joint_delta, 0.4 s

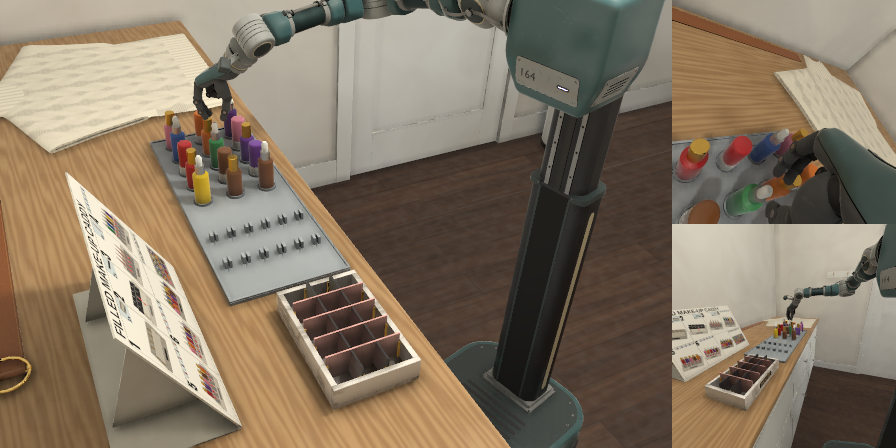R joints -22 74 17 92 41 -67 66, 425 -616 146, -1 0 -100, 49 -87 -1, 25, tips 15 27 125, 24 67 126, 6 67 125, -10 41 66, -21 40 59. Torso joints 818. Base. Camera 1141 661 913, -52 -61 -60, -77 64 2

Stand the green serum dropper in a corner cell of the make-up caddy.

R571478388463467546519492t500505500i500495500m500496500l500500500 B500500500
